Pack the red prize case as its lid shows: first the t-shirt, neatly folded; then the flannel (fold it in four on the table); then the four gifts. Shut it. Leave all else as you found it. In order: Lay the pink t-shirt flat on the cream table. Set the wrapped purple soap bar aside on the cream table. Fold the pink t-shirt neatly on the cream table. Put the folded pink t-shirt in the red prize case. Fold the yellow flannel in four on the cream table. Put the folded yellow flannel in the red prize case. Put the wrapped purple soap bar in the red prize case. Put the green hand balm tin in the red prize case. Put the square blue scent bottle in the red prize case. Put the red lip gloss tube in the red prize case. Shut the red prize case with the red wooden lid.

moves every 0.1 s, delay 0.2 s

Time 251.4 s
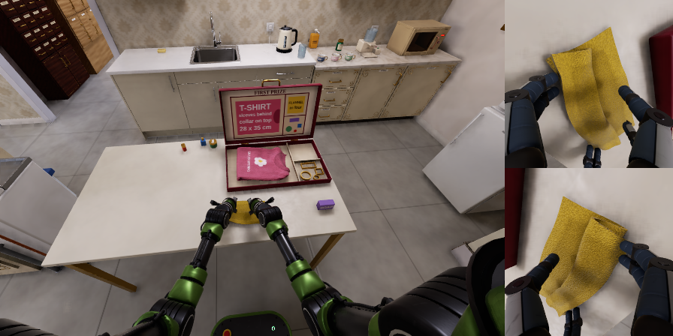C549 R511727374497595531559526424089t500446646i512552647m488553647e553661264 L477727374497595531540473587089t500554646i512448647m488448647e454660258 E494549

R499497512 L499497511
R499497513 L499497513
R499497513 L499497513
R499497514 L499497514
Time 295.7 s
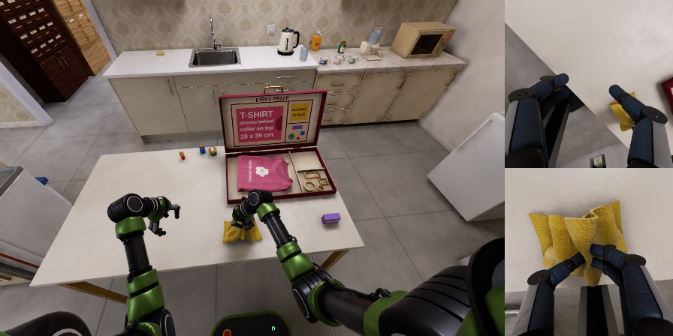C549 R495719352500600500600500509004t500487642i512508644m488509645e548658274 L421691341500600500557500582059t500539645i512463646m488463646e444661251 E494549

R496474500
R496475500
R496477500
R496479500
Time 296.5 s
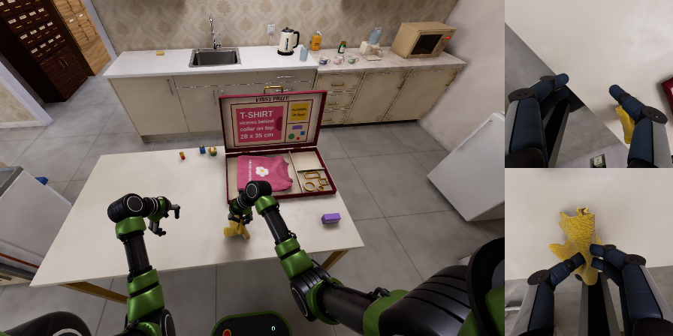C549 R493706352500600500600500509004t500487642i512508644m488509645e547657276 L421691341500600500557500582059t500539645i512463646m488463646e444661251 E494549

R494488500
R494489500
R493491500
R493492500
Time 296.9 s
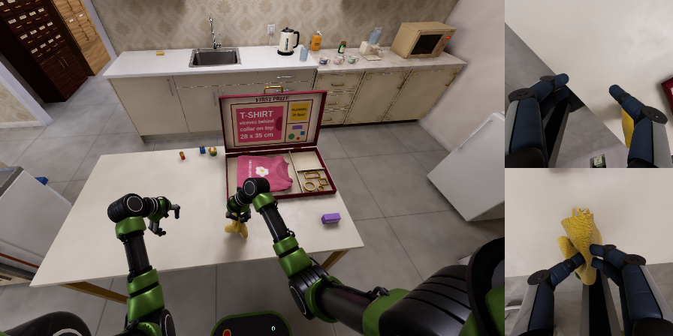C549 R491701352500600500600500509004t500487642i512508644m488509645e546657277 L421691341500600500557500582059t500539645i512463646m488463646e444661251 E494549

R495494500
hold
hold
hold
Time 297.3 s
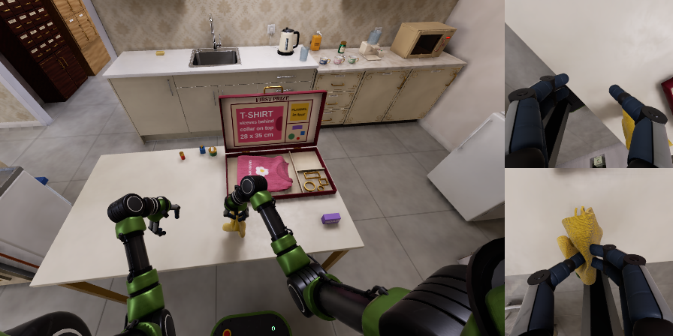C549 R489699353500600500600500509004t500487642i512508644m488509645e545656278 L421691341500600500557500582059t500539645i512463646m488463646e444661251 E494549

hold
hold
hold
hold
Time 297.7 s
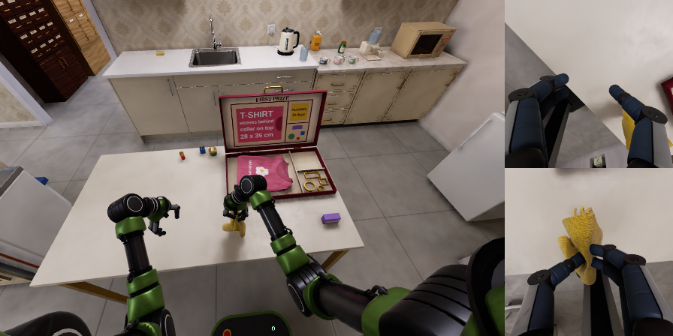C549 R489699353500600500600500509004t500487642i512508644m488509645e545656278 L421691341500600500557500582059t500539645i512463646m488463646e444661251 E494549

R501500498
hold
hold
R501499499
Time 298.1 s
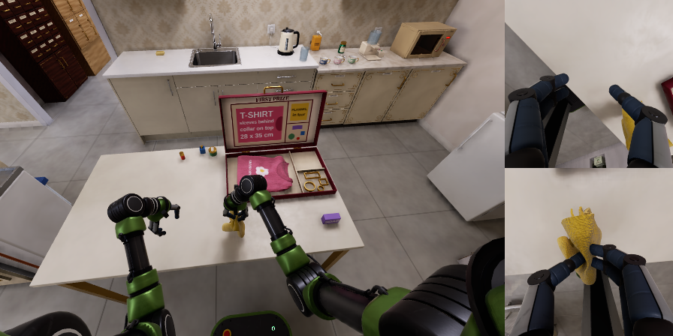C549 R489699353500600500600500509004t500487642i512508644m488509645e545656278 L421691341500600500557500582059t500539645i512463646m488463646e444661251 E494549

hold
hold
hold
hold
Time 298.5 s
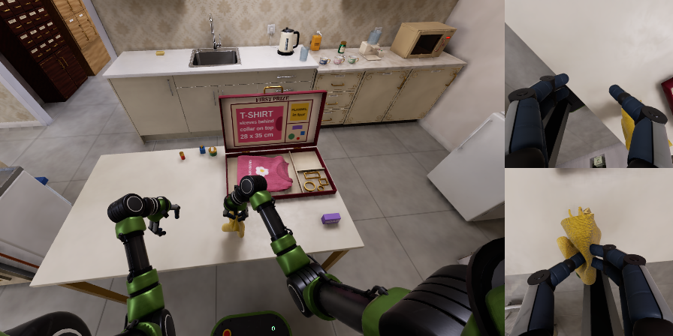C549 R489699353500600500600500509004t500487642i512508644m488509645e545656278 L421691341500600500557500582059t500539645i512463646m488463646e444661251 E494549

hold
hold
hold
hold
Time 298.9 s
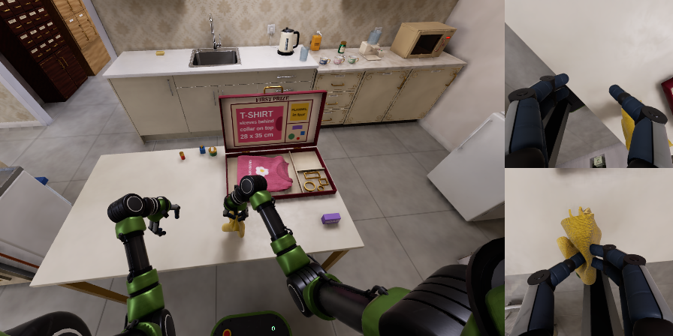C549 R489699353500600500600500509004t500487642i512508644m488509645e545656278 L421691341500600500557500582059t500539645i512463646m488463646e444661251 E494549

hold
hold
hold
hold
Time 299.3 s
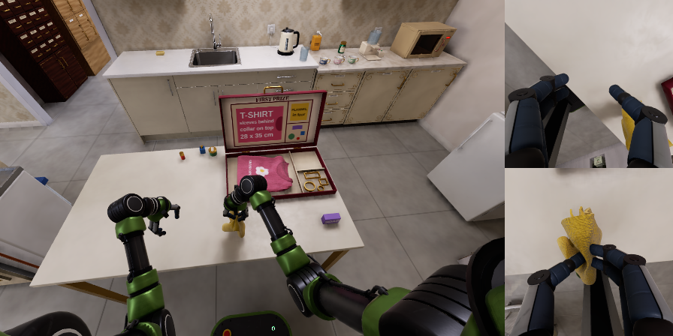C549 R489699353500600500600500509004t500487642i512508644m488509645e545656278 L421691341500600500557500582059t500539645i512463646m488463646e444661251 E494549

hold
hold
hold
hold
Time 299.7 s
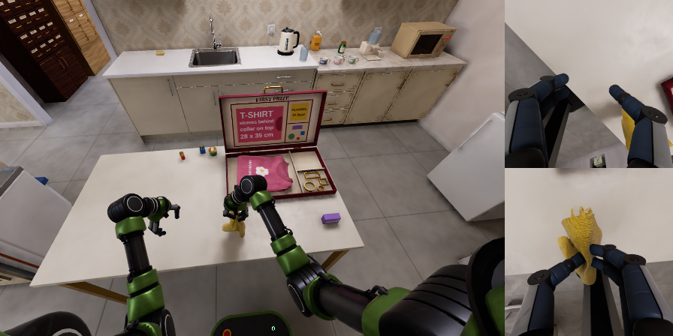C549 R489699353500600500600500509004t500487642i512508644m488509645e545656278 L421691341500600500557500582059t500539645i512463646m488463646e444661251 E494549

hold
hold
R501503499500500502500
R502507499500500503500
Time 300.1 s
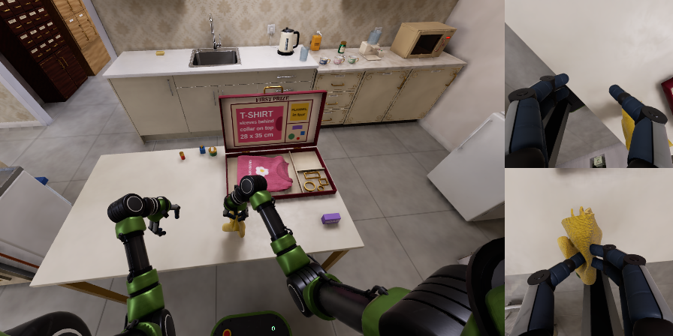C549 R489699353500600500600500509004t500487642i512508644m488509645e545656278 L421691341500600500557500582059t500539645i512463646m488463646e444661251 E494549

R503510499499500505500
R504511499499500505500
R504511500499500506500
R505511500500500507500
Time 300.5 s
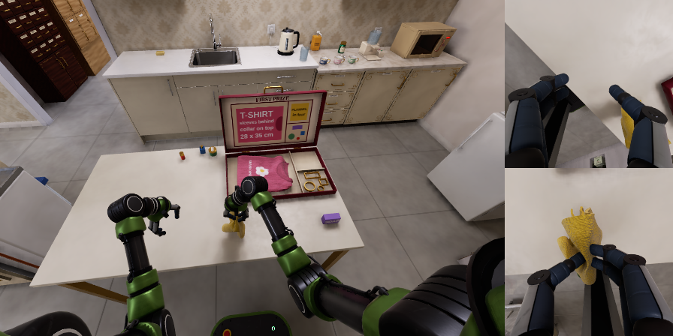C549 R489701353497600500600503510004t500487642i512508644m488508645e546657277 L421691341500600500557500582059t500539645i512463646m488463646e444661251 E494549

R505510500500500508500
R506510499500501508500
R507509499499501508500i500485493
R508509500499500509500
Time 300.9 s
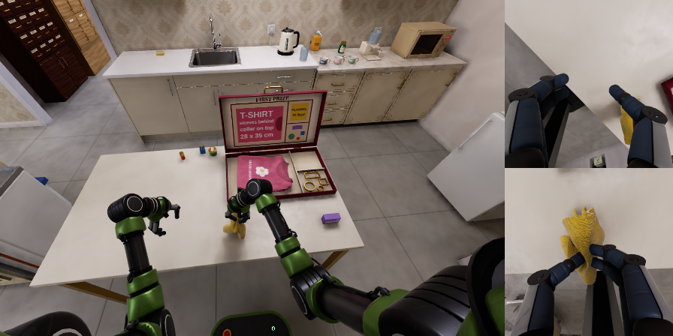C549 R490704353491600499599509510004t500487642i512508644m488508645e547657276 L421691341500600500557500582059t500539645i512463646m488463646e444661251 E494549

R511508500499500509500
R513508500500500510500
R515508500500500510500
R517507500499500510500
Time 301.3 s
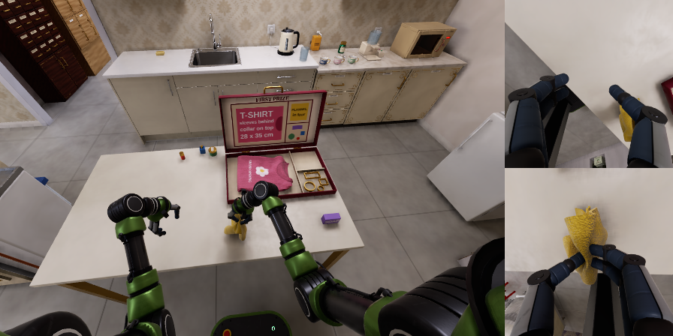C549 R492707353482598498598519509004t500487643i512508644m488508645e550658274 L421691341500600500557500582059t500539645i512463646m488463646e444661251 E494549

R518507501499500510500
R518507501499500510500
R518508501499500510500
R518508501499500510500
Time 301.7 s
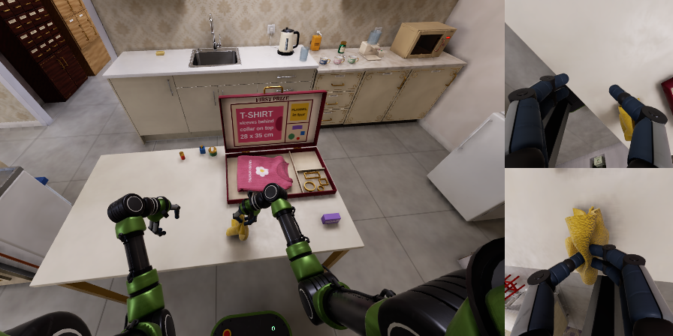C549 R496709353473596498596527509004t500487643i512508644m488508645e552659273 L421691341500600500557500582059t500539645i512463646m488463646e444661251 E494549

R519508501499500510500
R520508501499500510500t500523488
R521508501499500510500m500481491
R521508501499500510500
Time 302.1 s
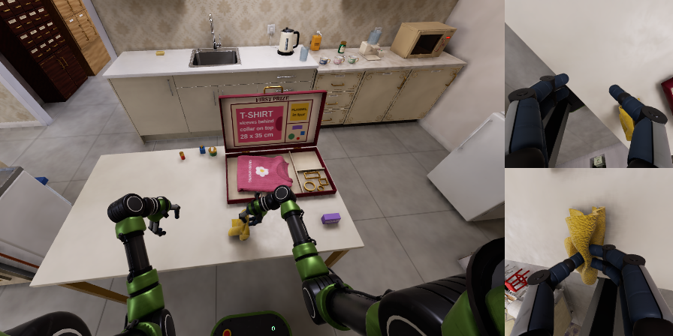C549 R502712354462592496592539508004t500486643i512507643m488508645e555659273 L421691341500600500557500582059t500539645i512463646m488463646e444661251 E494549

R520508501499500510500
R520509501500500510500
R519509501500500510500
R519510500500500509500
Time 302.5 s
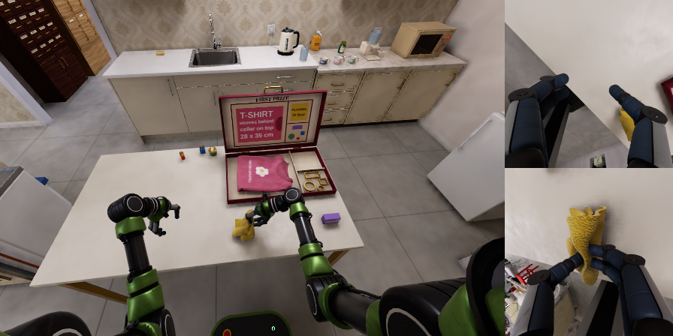C549 R507714354453588495588547508004t500486643i512507643m488507644e557659273 L421691341500600500557500582059t500539645i512463646m488463646e444661251 E494549

R518510501499500509500
R517510500499500508500
R517510501499500508500
R515510500499500508500
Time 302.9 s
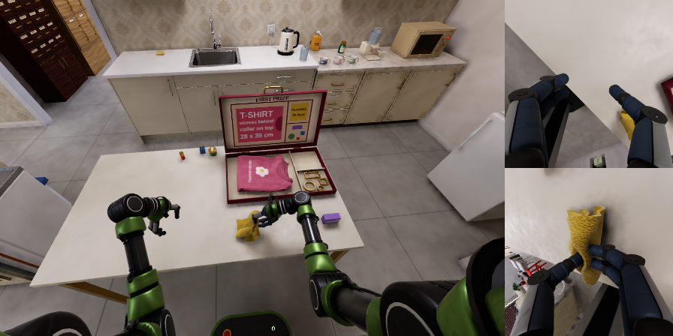C549 R512717355445583495583555508004t500486643i512507643m488507644e559658275 L421691341500600500557500582059t500539645i512463646m488463646e444661251 E494549

R514509500500500507500
R513508500500500507500
R512508500500500506500
R510508500499500505500
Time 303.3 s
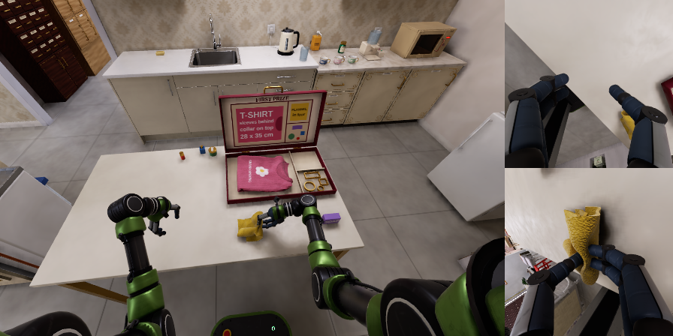C549 R517720355438578494578562507004t500486644i512507643m488507644e561657279 L421691341500600500557500582059t500539645i512463646m488463646e444661251 E494549

R509507500
R508507500
R507507500
R507506500
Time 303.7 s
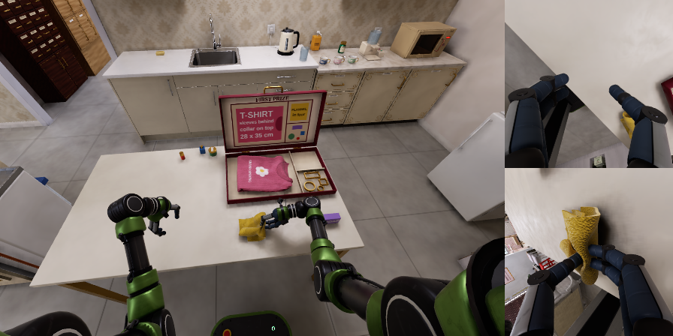C549 R520723356434575494574566507004t500486644i512507643m488507644e562656282 L421691341500600500557500582059t500539645i512463646m488463646e444661251 E494549

R506505499
R505505499
hold
hold
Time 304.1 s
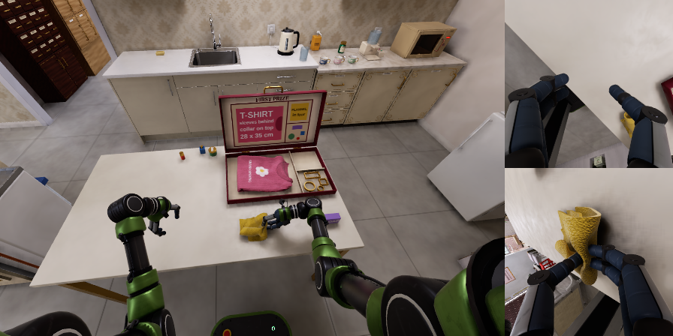C549 R522725356434575493574567507004t500486644i512507643m488507644e563655284 L421691341500600500557500582059t500539645i512463646m488463646e444661251 E494549

hold
hold
hold
hold
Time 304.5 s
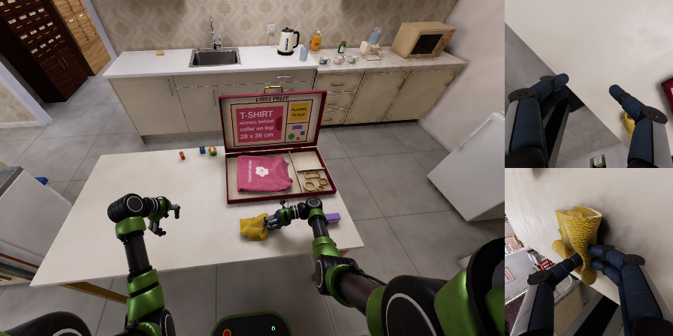C549 R523726356434575493574567507004t500486644i512507643m488507644e564655285 L421691341500600500557500582059t500539645i512463646m488463646e444661251 E494549

hold
R499499499
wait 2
R502501499501500499500
R505503500501500497500
R507505500501500494500
R508506500501500492500
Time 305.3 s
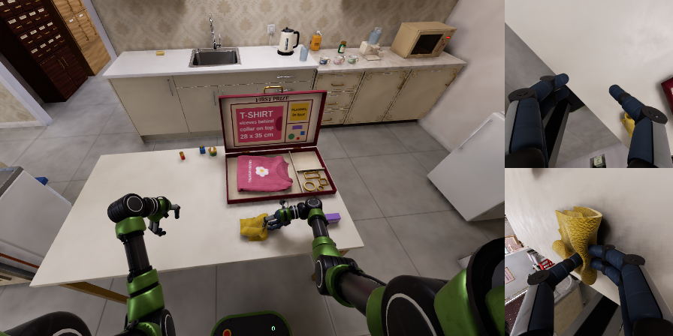C549 R523726356434575494575566507004t500486644i512507643m488507644e563655285 L421691341500600500557500582059t500539645i512463646m488463646e444661251 E494549

R508506499501500491500
R507505500501500490500
R507504499501500490500
R507504500501500490500
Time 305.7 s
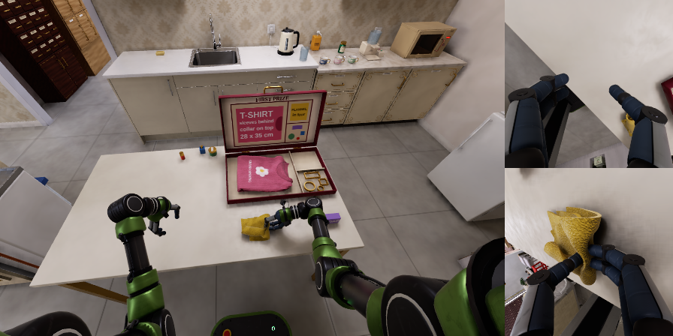C549 R525728356440580494580560508004t500486644i512507643m488507644e563655284 L421691341500600500557500582059t500539645i512463646m488463646e444661251 E494549

R507503500501500491500
R507503500501500492500
R507503499501500493500
R507503499
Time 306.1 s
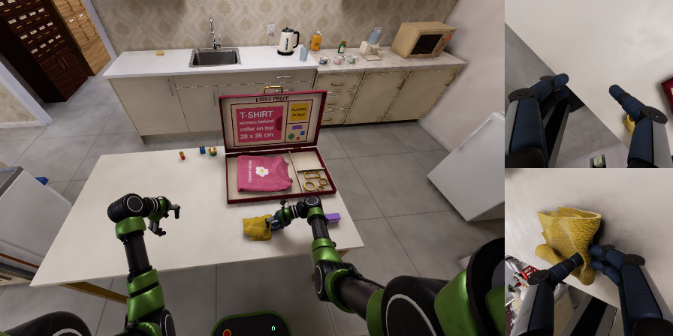C549 R528730356449586495586551508004t500486643i512507643m488507645e563656281 L421691341500600500557500582059t500539645i512463646m488463646e444661251 E494549

R507502499
R507501500
R508501500500500499500
R508501500
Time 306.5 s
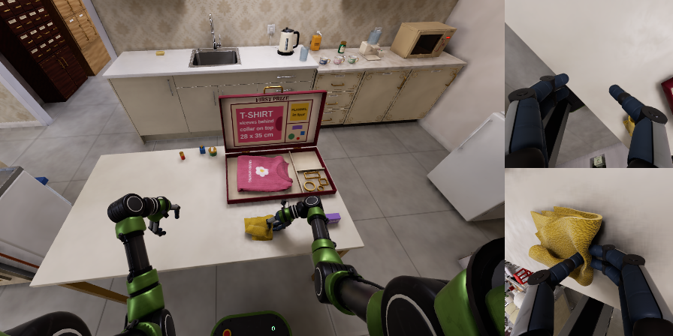C549 R530731356453588496588547508004t500486643i512507643m488507645e563657281 L421691341500600500557500582059t500539645i512463646m488463646e444661251 E494549

R508501500
R508501500
hold
hold
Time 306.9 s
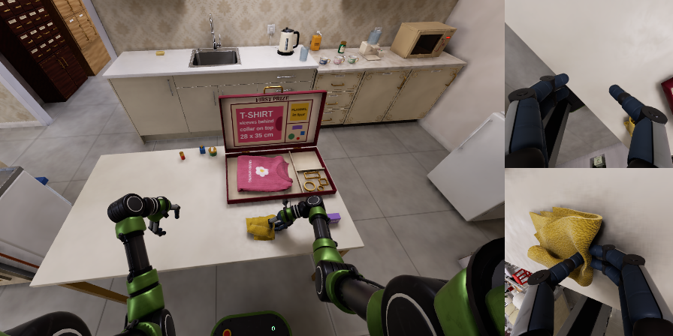C549 R532731357453588496588547508004t500486643i512507644m488507645e563656282 L421691341500600500557500582059t500539645i512463646m488463646e444661251 E494549

hold
hold
Ri500485493
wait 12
R501499499500500499500t500523488i500486493m500482491
R502498499500500498500t500512494i500496498m500493496
R503497499501500496500t500493500i500514502m500512501
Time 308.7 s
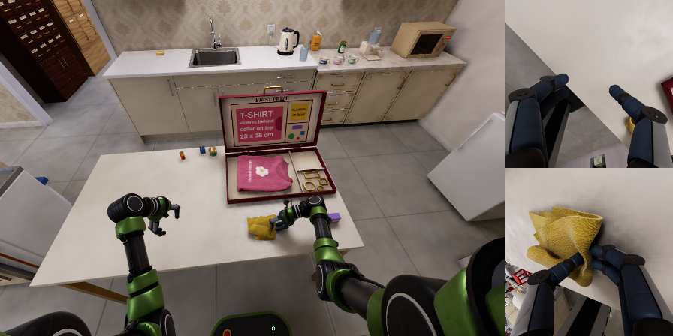C549 R533731357453588496588547508004t500486643i512507644m488507645e564656282 L421691341500600500557500582059t500539645i512463646m488463646e444661251 E494549

R503497499501500495500t500481502i500524503m500524502
R503496500501500494500t500478502i500525502m500526501
R503496500501500494500t500480502i500517501
R503496500501500494500t500493501
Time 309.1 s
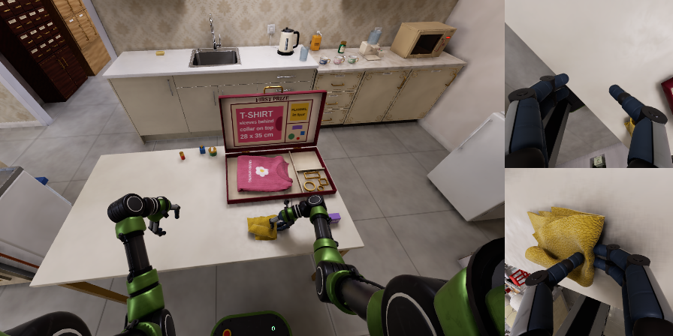C549 R534731357456590496589544508019t500481643i512518645m488516646e563657281 L421691341500600500557500582059t500539645i512463646m488463646e444661251 E494549

R504498499501500493500i500507500m500507500
R504497499500500493500t500502500m500505500
R505497499500500493500i500503501m500504501
R505497500501500493500t500501500i500500501m500500501
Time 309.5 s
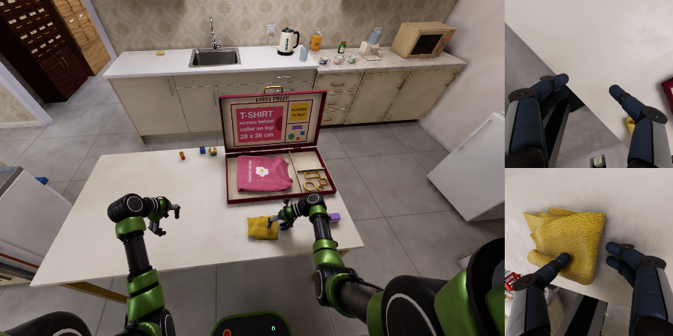C549 R535730357463593497592537509053t500464646i512534646m488534646e562657278 L421691341500600500557500582059t500539645i512463646m488463646e444661251 E494549

R506497500501500493500i500498500m500497500
R506497500501500493500i500497500m500496500
R506496500501500493500
R506497500501500493500
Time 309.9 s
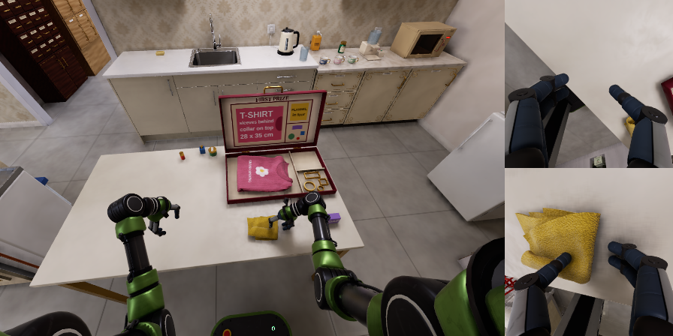C549 R536729357469595497595531509053t500465645i512535647m488536647e562658277 L421691341500600500557500582059t500539645i512463646m488463646e443661251 E494549

R506497500500500494500
R506497500500500495500
R507497499500500496500
R507497499
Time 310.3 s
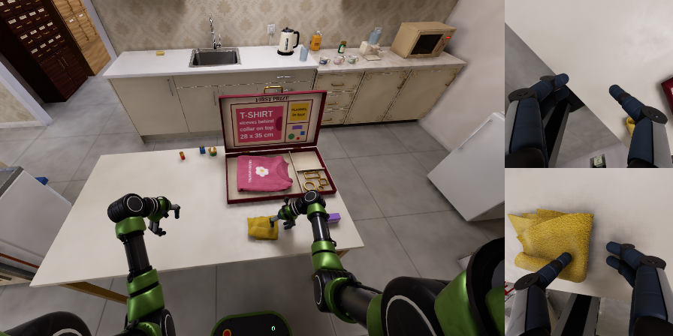C549 R538728357476597498597524509051t500465646i512533647m488533647e561658276 L421691341500600500557500582059t500539645i512463646m488463646e444661251 E494549

R507498499
R508498500
R507498500
R506498500
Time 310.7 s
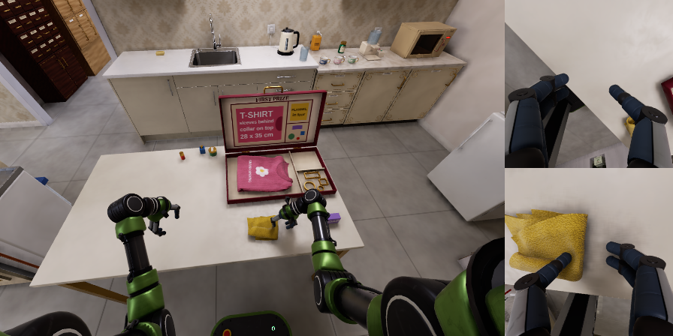C549 R541728357479598498597521509051t500465646i512533647m488533647e562658276 L421691341500600500557500582059t500539645i512463646m488463646e444661251 E494549

hold
hold
hold
hold
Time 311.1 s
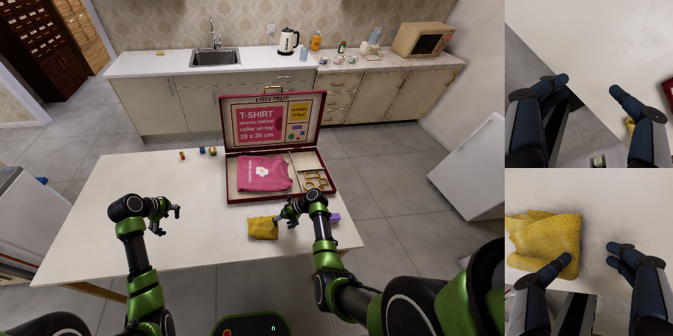C549 R542727358479598498597521509051t500465646i512533647m488533647e562658276 L421691341500600500557500582059t500539645i512463646m488463646e444661251 E494549

R499495499500501499500t500504500i500496500m500496500
R498491499500503499500t500505500i500495500m500495500
R497488499500504498500t500505500i500495500m500495500
R496487499500505498500i500498500m500498500
R494488499500506497500t500511497i500492498m500492498
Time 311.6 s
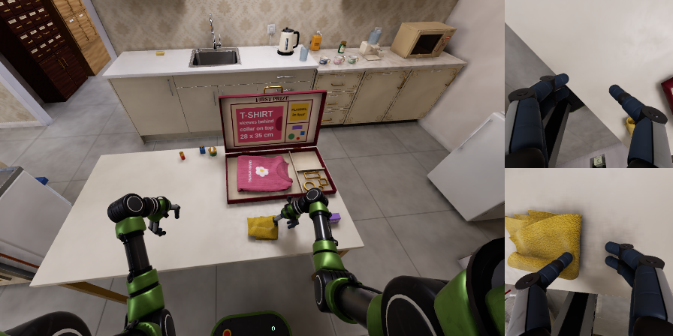C549 R542726358480598498598520508044t500469646i512530647m488530647e562658275 L421691341500600500557500582059t500539645i512463646m488463646e443661251 E494549

R493488499500506497500t500504499i500497499m500497499
R491489499500507497500t500509498i500492499m500493499
R490490499500507497500t500496501i500502501m500502501
R487491499500508496500i500502501
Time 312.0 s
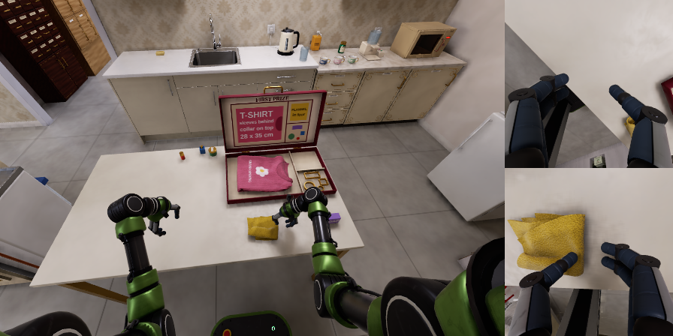C549 R541723358482598499598518503032t500476644i512525646m488525645e561659273 L421691341500600500557500582059t500539645i512463646m488463646e444661251 E494549

R483491500500508496500
R477492501499508496500
R472492501499508496500
R467493501499509496500
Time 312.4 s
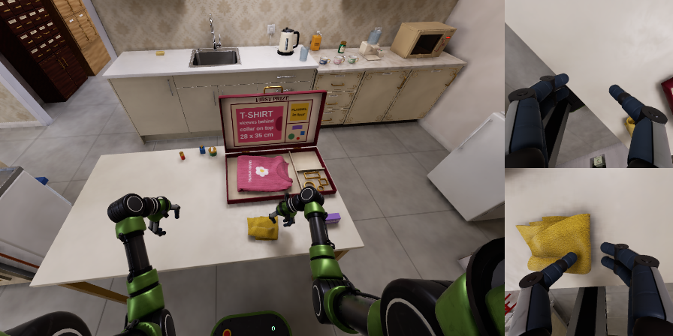C549 R537720358486599500599514495036t500473645i512526646m488526646e560660271 L421691341500600500557500582059t500539645i512463646m488463646e444661251 E494549

R464494502500509496500
R464495502500509496500
R465496502500508497500
R469497502500508497500
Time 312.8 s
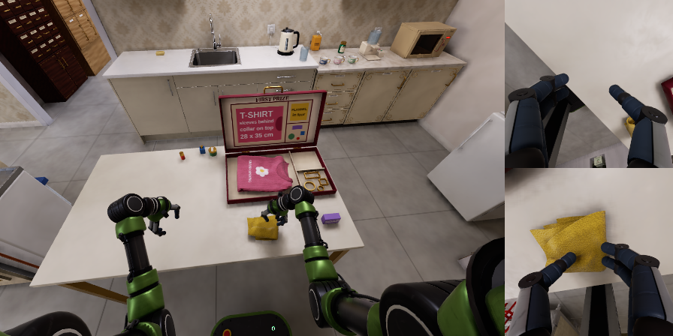C549 R528718358491600500599509486037t500473645i512526647m488526646e558660270 L421691341500600500557500582059t500539645i512463646m488463646e444661251 E494549

R472498502500508497500
R474500502500508497500
R475501503500507497500
R477502503500507497500
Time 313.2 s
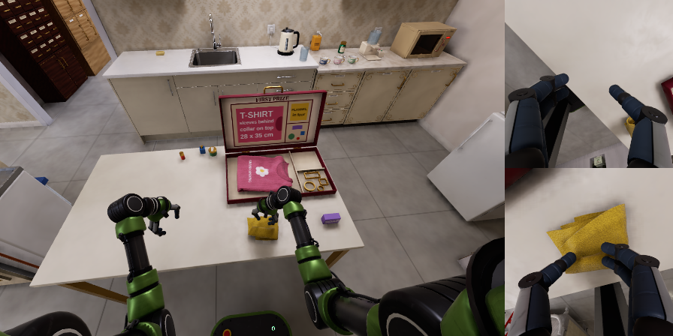C549 R519718359494600500597505477037t500473645i512526647m488526646e555660270 L421691341500600500557500582059t500539645i512463646m488463646e444661251 E494549

R478503503500506497500
R479504503500505497500
R481505502500504498500
R486503501500503499500
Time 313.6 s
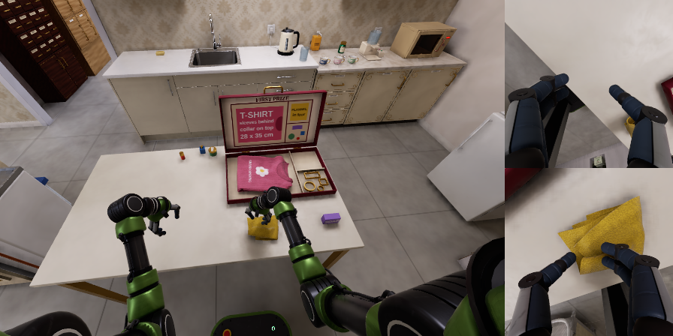C549 R511718361498600500595502469037t500473645i512526647m488526646e552659272 L421691341500600500557500582059t500539645i512463646m488463646e444661251 E494549

hold
hold
hold
hold
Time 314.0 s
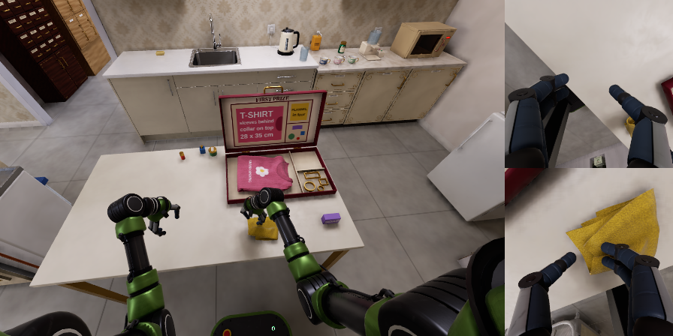C549 R506720361500600500594500467037t500473645i512526647m488526646e551658273 L421691341500600500557500582059t500539645i512463646m488463646e444661251 E494549

hold
hold
R501500500
R502500500
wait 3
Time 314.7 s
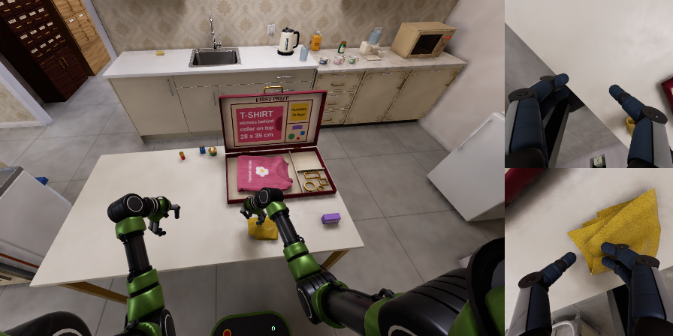C549 R506720361500600500594500466037t500473645i512526647m488526646e551658274 L421691341500600500557500582059t500539645i512463646m488463646e444661251 E494549

hold
R500504499499501498500t500504500i500495500m500495500
R499508499498502495500
R499511499497503493500
R499512499496503491500
R499511499496504489500t500507498i500494498m500494498
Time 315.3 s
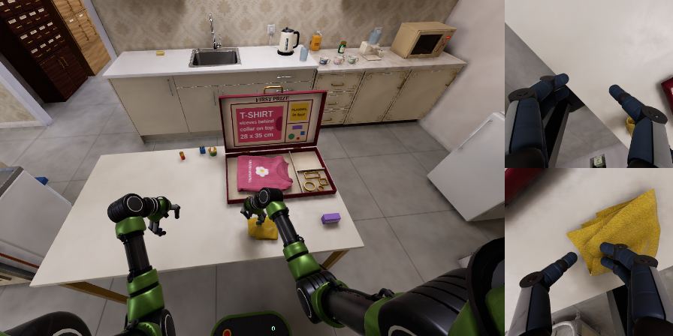C549 R506721362501600499594499466031t500475645i512523647m488523646e551658274 L421691341500600500557500582059t500539645i512463646m488463646e444661251 E494549

R499511499496504488500t500501500i500499500m500499500
R499511499495505488500t500505499i500495499m500496499
R499511499495505488500t500498501i500503501m500502501
R500510500495505488500m500502501
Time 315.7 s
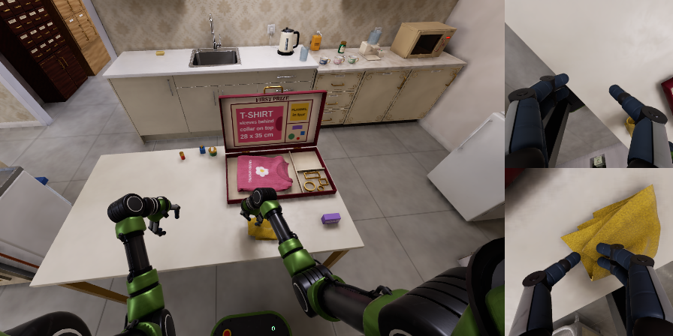C549 R506724361512599495592487463022t500480644i512519646m488519645e548657278 L421691341500600500557500582059t500539645i512463646m488463646e444661251 E494549

R500509499495504489500
R500508499496503490500
R501506499497503491500
R501504498498502494500
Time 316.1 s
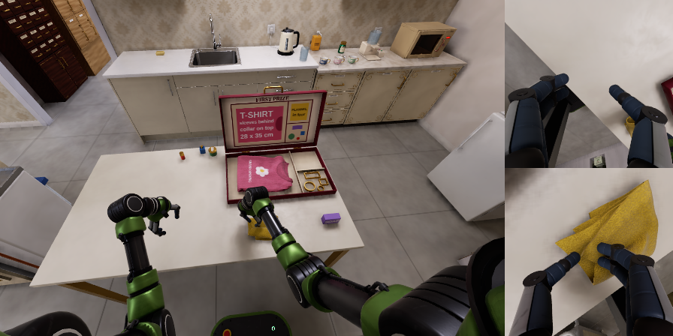C549 R506728361523597488587474459025t500478645i512521646m488520646e544655283 L421691341500600500557500582059t500539645i512463646m488463646e444661251 E494549

R502502499
R502501498
R503501498
R503501498
